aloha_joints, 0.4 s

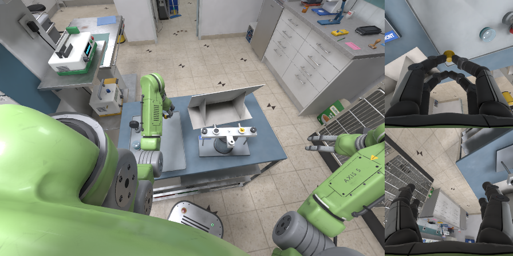R joints 20 -26 88 74 125 142 15, 494 -350 341, 41 -15 -90, 3 99 -15, 126, tips 18 -74 147, 18 74 147, -18 74 147, -18 -74 147. L joints 23 -2 41 82 129 140 21, 511 362 181, 22 3 -98, -12 99 1, 7, tips 18 12 146, 18 -11 146, -18 -6 145, -18 6 145. Torso joints 839. Base. Head 23 57. Camera 97 28 822, 50 21 -84, 39 -92 0
[0.395, -0.043, 0.723, 1.438, 2.258, 2.443, 0.374, 0.05, 0.018, 0.012, 0.146, 0.018, -0.011, 0.146, -0.018, -0.006, 0.145, -0.018, 0.006, 0.145, 0.354, -0.459, 1.527, 1.299, 2.179, 2.470, 0.254, 1.00, 0.018, -0.074, 0.147, 0.018, 0.074, 0.147, -0.018, 0.074, 0.147, -0.018, -0.074, 0.147, 0.839, 0.000, 0.000, 0.000, 0.406, 0.998]

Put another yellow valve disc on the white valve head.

[0.129, -0.138, 0.855, 1.488, 2.056, 2.632, 0.468, 0.00, 0.018, 0.003, 0.143, 0.018, 0.000, 0.140, -0.018, 0.002, 0.141, -0.018, -0.002, 0.141, 0.355, -0.458, 1.527, 1.299, 2.180, 2.470, 0.254, 1.00, 0.018, -0.074, 0.147, 0.018, 0.074, 0.147, -0.018, 0.074, 0.147, -0.018, -0.074, 0.147, 0.839, 0.000, 0.000, 0.000, 0.404, 0.998]
